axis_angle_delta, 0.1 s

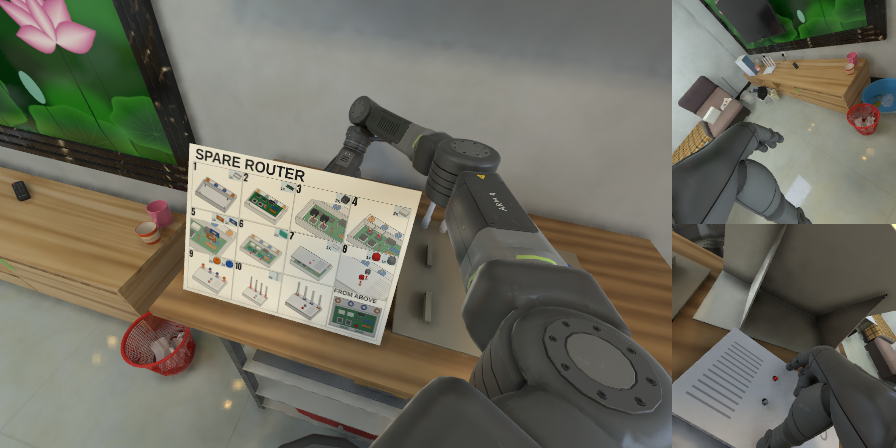R 505 -444 62, -5 -1 -100, -26 97 0, 65, tips 15 -7 124, 15 102 125, 6 43 74, -10 40 67, -21 39 59. L 297 418 327, 0 0 -100, -98 -17 0, 96, tips 15 12 123, 21 -106 124, 4 -106 125, -13 -107 122, -28 -104 102. Base. Head -39 40. Camera 112 -54 531, 52 -48 -71, -63 -77 7

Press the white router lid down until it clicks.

right position: 0.0 0.0 -1.2; rotation: 0.79 -0.61 0.00 0.5; gripper: 6.5; thumb: 0.0 0.0 0.0; index: 0.0 -0.1 0.0; middle: 0.0 0.0 0.0; ring: 0.0 0.0 0.0; little: 0.0 0.0 0.0
left rotation: 0.21 -0.98 0.02 0.1
base: 0.0 0.0 0.0
